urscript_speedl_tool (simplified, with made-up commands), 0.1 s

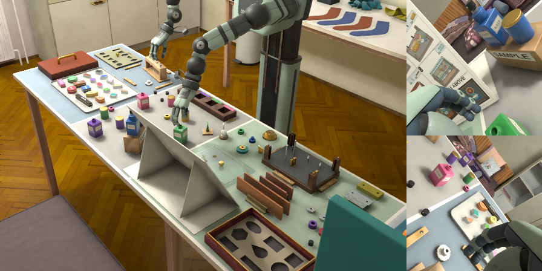R -202 824 1886, -5 100 -4, -73 -6 -68, 24, tips 13 22 104, 20 58 105, 5 58 105, -8 34 55. L -80 845 1375, 1 100 -1, 48 0 88, 52, tips 13 -7 105, 20 -72 106, 5 -72 105, -8 -34 55. Base. Camera 942, 0 56 83, 100 0 0

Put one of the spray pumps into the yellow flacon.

right: speedl(in_tool([-0.221, -0.088, -0.002, -0.09, -0.01, -0.01]), a=5)
right: rq_move(172)
right: set_thumb([0.000, -0.023, 0.008])
right: set_index([0.000, 0.000, 0.000])
right: set_middle([0.000, 0.000, 0.000])
right: set_ring([0.000, 0.000, 0.000])
left: speedl(in_tool([0.000, 0.000, 0.000, 0.00, 0.00, 0.00]), a=5)
left: rq_move(90)
left: set_thumb([0.000, 0.000, 0.000])
left: set_index([0.000, 0.000, 0.000])
left: set_middle([0.000, 0.000, 0.000])
left: set_ring([0.000, 0.000, 0.000])
set_base([0.000, 0.000, 0.00])
